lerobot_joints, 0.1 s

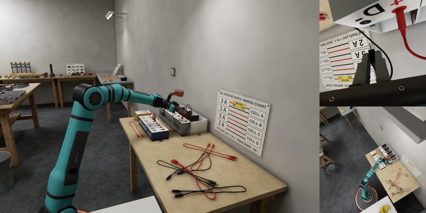R joints -20 17 91 -76 48 95, 949 153 178, 79 -48 -38, 52 85 0, 11. Camera 77 -890 619, 51 81 -28, 85 -53 1
{"j1.pos": -20.1, "j2.pos": 17.2, "j3.pos": 90.7, "j4.pos": -75.6, "j5.pos": 48.3, "j6.pos": 94.6, "grip.pos": 10}

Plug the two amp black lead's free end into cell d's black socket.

{"j1.pos": -19.9, "j2.pos": 17.9, "j3.pos": 91.5, "j4.pos": -76.7, "j5.pos": 47.8, "j6.pos": 96.2, "grip.pos": 0}
